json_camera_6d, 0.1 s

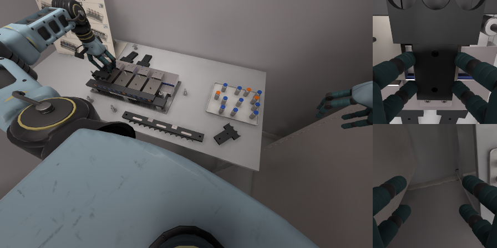R 471 -27 397, 0 44 90, -86 -46 23, 57, tips 19 -37 131, 19 36 131, -19 36 131, -19 -36 131. L -400 -289 626, 0 44 90, -95 -29 14, 37, tips 19 27 130, 19 -27 130, -19 -27 131, -19 27 131. Base. Camera 550, 0 -44 -90
{"right": {"position": [0.471, -0.027, 0.397], "rotation": [-0.517, 0.770, -0.375, -0.856, -0.465, 0.227], "gripper": 0.057, "thumb": [0.019, -0.037, 0.131], "index": [0.019, 0.036, 0.131], "middle": [-0.019, 0.036, 0.131], "ring": [-0.019, -0.036, 0.131]}, "left": {"position": [-0.400, -0.289, 0.626], "rotation": [-0.320, 0.851, -0.416, -0.947, -0.287, 0.142], "gripper": 0.037, "thumb": [0.019, 0.027, 0.130], "index": [0.019, -0.027, 0.130], "middle": [-0.019, -0.027, 0.131], "ring": [-0.019, 0.027, 0.131]}, "base": [0.000, 0.000, 0.000]}

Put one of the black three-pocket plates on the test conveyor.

{"right": {"position": [0.471, -0.027, 0.397], "rotation": [-0.517, 0.770, -0.375, -0.856, -0.465, 0.226], "gripper": 0.057, "thumb": [0.019, -0.037, 0.131], "index": [0.019, 0.037, 0.131], "middle": [-0.019, 0.037, 0.131], "ring": [-0.019, -0.037, 0.131]}, "left": {"position": [-0.401, -0.289, 0.626], "rotation": [-0.320, 0.849, -0.420, -0.947, -0.289, 0.137], "gripper": 0.022, "thumb": [0.019, 0.003, 0.122], "index": [0.019, 0.012, 0.111], "middle": [-0.019, 0.012, 0.112], "ring": [-0.019, -0.012, 0.112]}, "base": [0.000, 0.000, 0.000]}
